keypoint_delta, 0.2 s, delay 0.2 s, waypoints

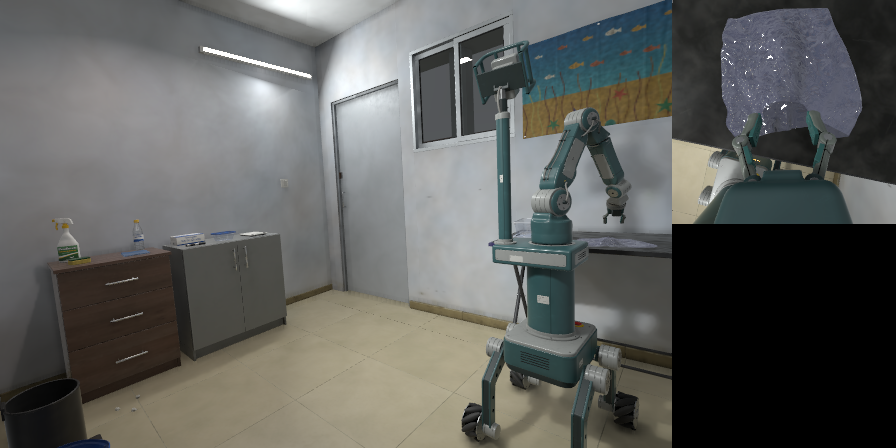R 1315 226 1569, 32 80 51, 85 -1 -53, 50. Base. Camera 1107, -1 9 100, 100 7 0

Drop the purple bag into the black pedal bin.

R499570500501499501500499500
